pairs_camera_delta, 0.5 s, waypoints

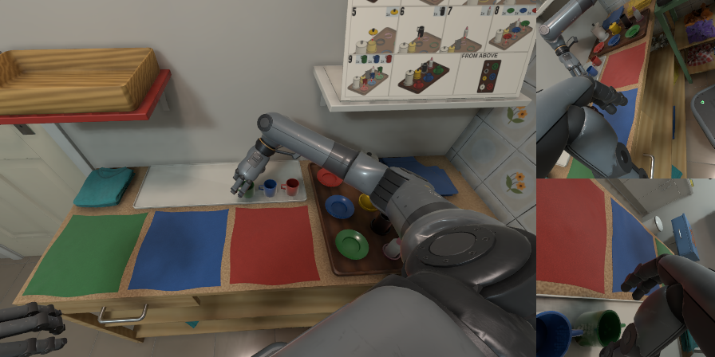R -71 17 767, -30 45 84, -57 62 -54, 73, tips 17 2 124, 28 92 125, 6 92 125, -13 41 67. L -370 266 327, 0 67 75, -79 45 -41, 96, tips 17 13 122, 29 -106 123, 6 -107 125, -18 -107 121. Base. Head -28 48. Camera 659, 0 -67 -74

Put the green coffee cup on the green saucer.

R: position x=-2 y=+1 z=+14 rotation rx=+0.1 ry=-3.7 rz=-3.9 grip=+1 thumb thumb_x=+0 thumb_y=+0 thumb_z=+0 index index_x=+0 index_y=+0 index_z=+0 middle middle_x=+0 middle_y=+0 middle_z=+0 ring ring_x=+0 ring_y=+0 ring_z=-1 | L: position x=+0 y=+0 z=+0 thumb thumb_x=+0 thumb_y=+0 thumb_z=+0 | base forward=+0 left=+0 turn_left=+0.0 | head pan=+0.1 tilt=+0.0
